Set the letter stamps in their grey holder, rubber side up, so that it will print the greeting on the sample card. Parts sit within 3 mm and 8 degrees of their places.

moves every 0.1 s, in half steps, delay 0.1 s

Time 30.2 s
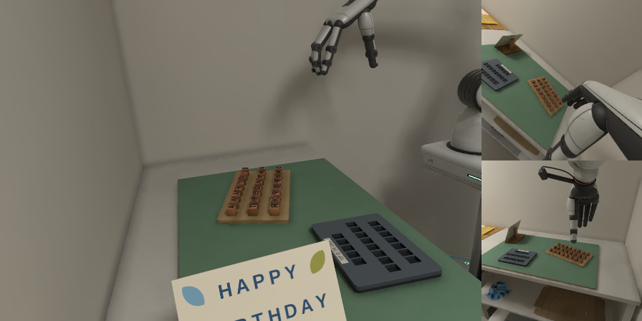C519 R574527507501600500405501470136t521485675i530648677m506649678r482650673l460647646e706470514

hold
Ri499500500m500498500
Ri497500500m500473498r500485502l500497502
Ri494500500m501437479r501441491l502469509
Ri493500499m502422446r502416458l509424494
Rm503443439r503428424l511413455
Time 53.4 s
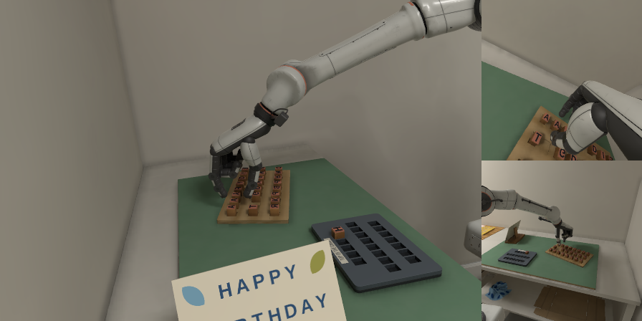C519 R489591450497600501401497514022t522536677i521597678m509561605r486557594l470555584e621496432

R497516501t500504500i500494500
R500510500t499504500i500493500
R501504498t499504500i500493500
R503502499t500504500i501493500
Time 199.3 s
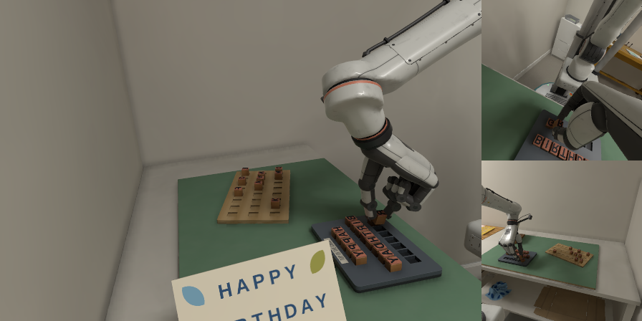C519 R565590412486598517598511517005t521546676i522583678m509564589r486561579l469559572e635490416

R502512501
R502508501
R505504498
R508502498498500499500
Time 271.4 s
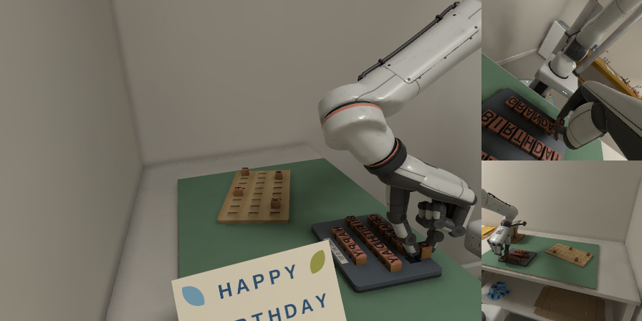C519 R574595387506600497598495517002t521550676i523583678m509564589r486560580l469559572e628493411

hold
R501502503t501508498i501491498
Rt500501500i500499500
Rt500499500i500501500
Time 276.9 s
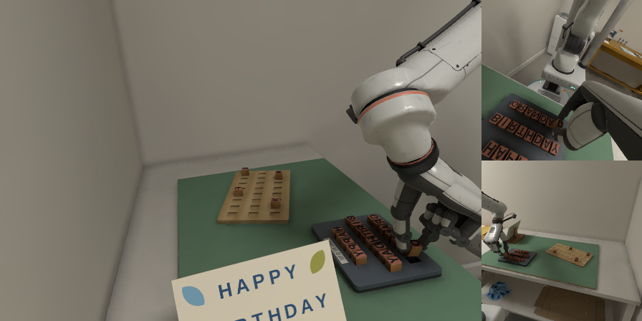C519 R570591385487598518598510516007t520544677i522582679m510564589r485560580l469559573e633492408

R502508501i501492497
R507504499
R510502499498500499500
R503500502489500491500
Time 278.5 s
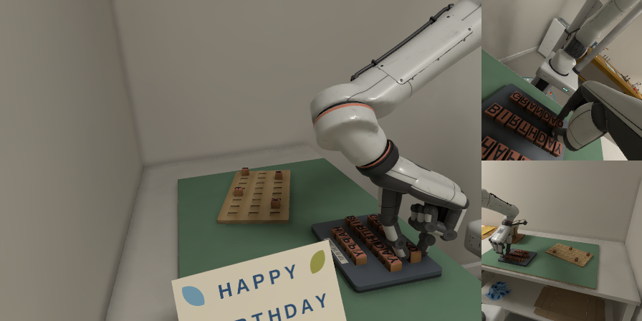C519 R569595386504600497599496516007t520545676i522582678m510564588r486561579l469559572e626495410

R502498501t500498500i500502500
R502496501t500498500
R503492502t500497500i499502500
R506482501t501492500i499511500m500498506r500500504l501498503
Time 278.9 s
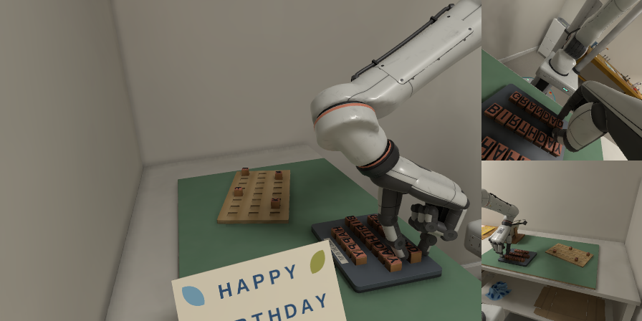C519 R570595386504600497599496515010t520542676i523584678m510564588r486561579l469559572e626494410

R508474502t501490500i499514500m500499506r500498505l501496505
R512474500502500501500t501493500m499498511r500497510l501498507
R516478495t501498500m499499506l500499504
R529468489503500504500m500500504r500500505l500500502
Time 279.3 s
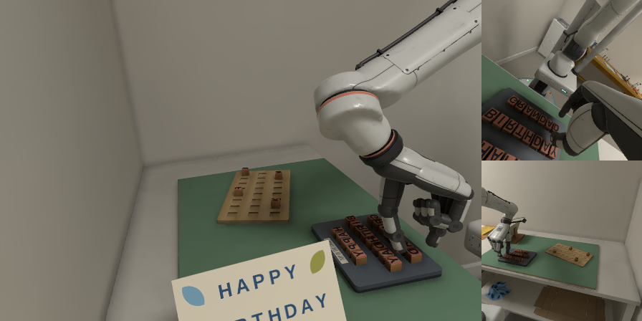C519 R571590386504600497599497516025t521533677i522597678m509563595r486559585l469556577e628493410

R537452486503500506500m500500503r500500503l500500502
R532440488504500505500m500500503r500500503l501500502
R516436495m500500503l501500502
R505440498m500500503r500499502l501500502
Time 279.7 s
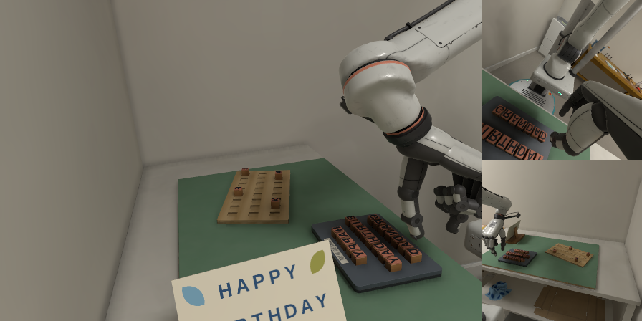C519 R576583383500600499599500516025t521534677i522599679m509562600r486558591l469556580e637490412

R502446501m500500503l500500503
R502464501m500500503
R501482503r500500501l501500502
R499492502
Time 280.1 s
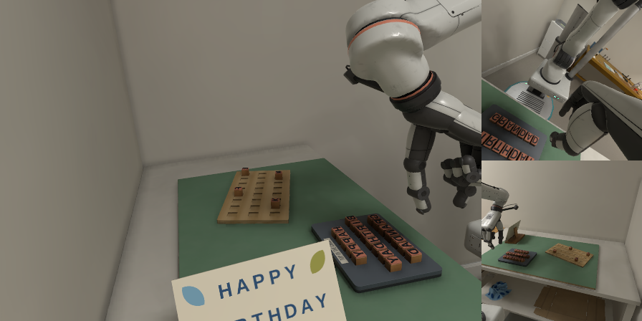C519 R578570383500600499599500516025t521534677i522599679m509561604r486557593l469556584e639489413

hold
hold
hold
hold
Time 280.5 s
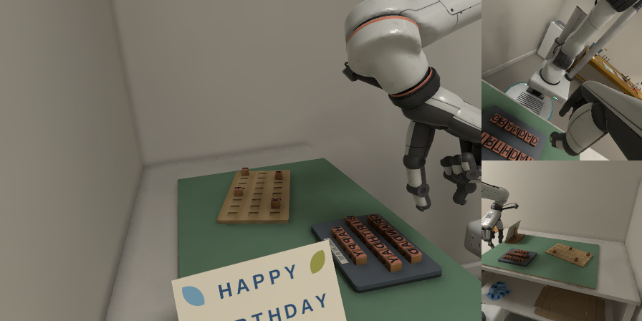C519 R577569383500600500599500516025t521534677i522599679m509561605r486557594l470556585e639489413

hold
hold
hold
hold
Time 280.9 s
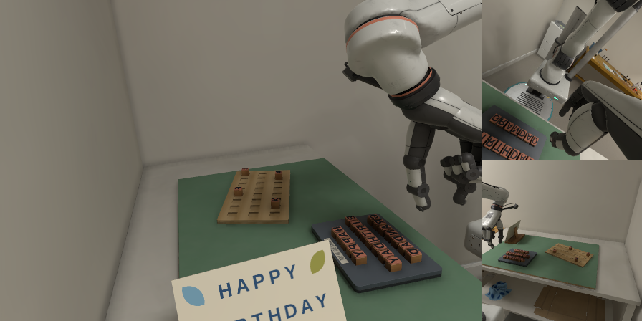C519 R577569383500600500599500515025t521534677i522599679m509561605r486557594l470556585e639489413

hold
hold
hold
hold
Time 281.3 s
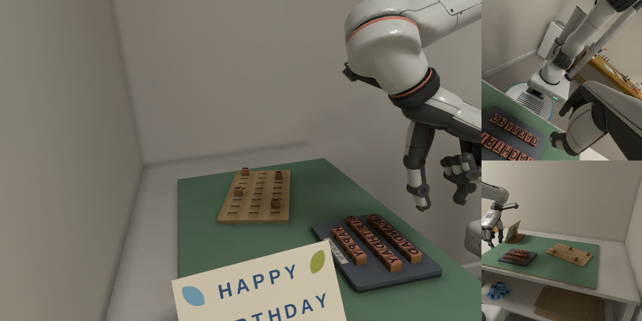C519 R577569383500600500599500515025t521534677i522599679m509561605r486557594l470556585e639489413

done
